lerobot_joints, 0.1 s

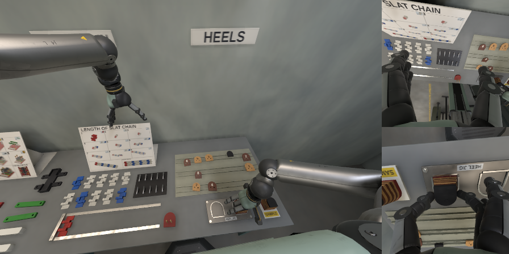R joints 43 69 -82 129 -69 -35 54, 284 -296 870, 0 0 -100, 3 100 0, 41, tips 0 -29 145, 23 78 145, 0 29 147, -23 79 145. L joints 121 21 -128 71 -75 36 -134, 640 220 1197, 0 0 -100, 0 -100 0, 126, tips 0 76 145, 23 -74 147, 0 -74 147, -23 -74 147. Torso joints 862. Base. Camera 137 -13 1593, 71 -10 -69, -14 -99 0
{"right_j1.pos": 42.6, "right_j2.pos": 69.1, "right_j3.pos": -81.7, "right_j4.pos": 128.8, "right_j5.pos": -68.9, "right_j6.pos": -35.0, "right_j7.pos": 53.6, "right_grip.pos": 32, "right_thumb_x.pos": 0.0, "right_thumb_y.pos": -29.4, "right_thumb_z.pos": 145.1, "right_index_x.pos": 23.0, "right_index_y.pos": 77.8, "right_index_z.pos": 145.4, "right_middle_x.pos": 0.0, "right_middle_y.pos": 28.9, "right_middle_z.pos": 146.9, "right_ring_x.pos": -23.0, "right_ring_y.pos": 78.8, "right_ring_z.pos": 144.6, "left_j1.pos": 121.5, "left_j2.pos": 20.6, "left_j3.pos": -128.4, "left_j4.pos": 71.3, "left_j5.pos": -75.0, "left_j6.pos": 35.9, "left_j7.pos": -134.5, "left_grip.pos": 100, "left_thumb_x.pos": 0.0, "left_thumb_y.pos": 75.7, "left_thumb_z.pos": 144.9, "left_index_x.pos": 23.0, "left_index_y.pos": -74.1, "left_index_z.pos": 146.5, "left_middle_x.pos": 0.0, "left_middle_y.pos": -74.1, "left_middle_z.pos": 146.5, "left_ring_x.pos": -23.0, "left_ring_y.pos": -74.0, "left_ring_z.pos": 146.5, "t1.pos": 862.2, "forward.pos": 0.0, "left.pos": 0.0, "turn_left.pos": 0.0}

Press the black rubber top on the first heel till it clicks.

{"right_j1.pos": 42.6, "right_j2.pos": 69.1, "right_j3.pos": -81.7, "right_j4.pos": 128.7, "right_j5.pos": -68.9, "right_j6.pos": -35.0, "right_j7.pos": 53.6, "right_grip.pos": 37, "right_thumb_x.pos": 0.0, "right_thumb_y.pos": -32.0, "right_thumb_z.pos": 145.0, "right_index_x.pos": 23.0, "right_index_y.pos": 77.7, "right_index_z.pos": 145.5, "right_middle_x.pos": 0.0, "right_middle_y.pos": 32.2, "right_middle_z.pos": 146.4, "right_ring_x.pos": -23.0, "right_ring_y.pos": 78.5, "right_ring_z.pos": 144.8, "left_j1.pos": 121.5, "left_j2.pos": 20.6, "left_j3.pos": -128.4, "left_j4.pos": 71.3, "left_j5.pos": -75.0, "left_j6.pos": 35.9, "left_j7.pos": -134.5, "left_grip.pos": 100, "left_thumb_x.pos": 0.0, "left_thumb_y.pos": 75.7, "left_thumb_z.pos": 144.9, "left_index_x.pos": 23.0, "left_index_y.pos": -74.1, "left_index_z.pos": 146.5, "left_middle_x.pos": 0.0, "left_middle_y.pos": -74.1, "left_middle_z.pos": 146.5, "left_ring_x.pos": -23.0, "left_ring_y.pos": -74.0, "left_ring_z.pos": 146.5, "t1.pos": 862.2, "forward.pos": 0.0, "left.pos": 0.1, "turn_left.pos": 0.0}
